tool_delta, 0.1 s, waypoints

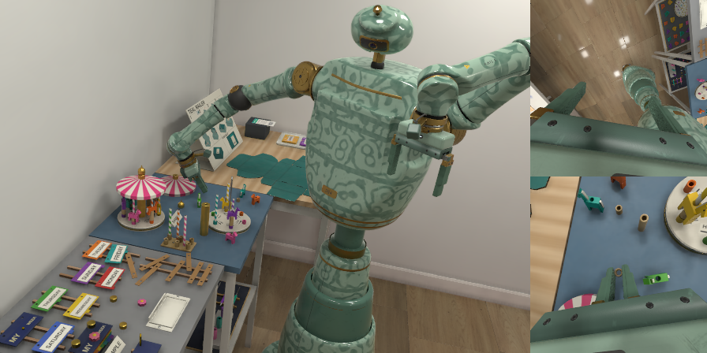R -143 905 1790, 50 86 8, 15 0 -99, 14. L 377 446 1021, 0 100 0, -65 0 76, 110. Base. Camera 948, 4 42 91, 99 -11 0

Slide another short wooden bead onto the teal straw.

R518520474495501507496 L499500500500500500500 B500500500
